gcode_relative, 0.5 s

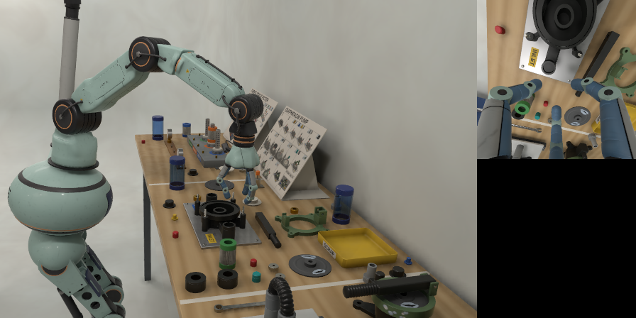R 430 -434 147, -1 2 -100, 98 -20 -1, 53, tips 0 -35 146, 30 17 146, -30 17 147. Base. Camera 67 -1612 641, 27 91 -30, 96 -27 5

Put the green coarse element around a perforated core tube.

G91 G1 X-61.7 Y-89.2 Z-10.5 A-0.7 B-0.2 C-15.5 S53.8
